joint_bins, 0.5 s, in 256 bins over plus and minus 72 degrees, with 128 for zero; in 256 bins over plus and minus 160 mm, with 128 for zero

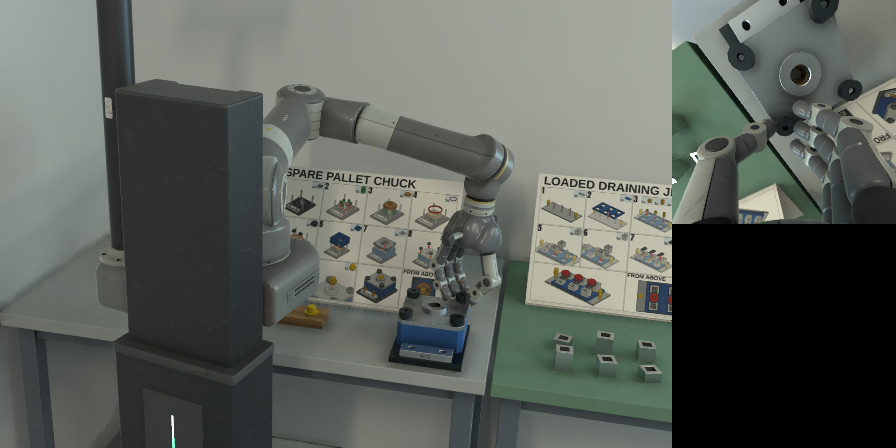R joints -21 82 -85 113 52 105 165, 462 -268 851, 1 8 -100, 33 94 8, 23, tips 0 -23 175, 30 20 177, 0 24 178, -30 20 177. Torso joints 742. Base. Camera -1125 -732 1575, 85 41 -34, 44 -90 3

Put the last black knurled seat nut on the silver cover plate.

125 123 129 130 128 119 106 57 128 122 129 128 132 128 128 135 129 128 132 128 128 128 128 128
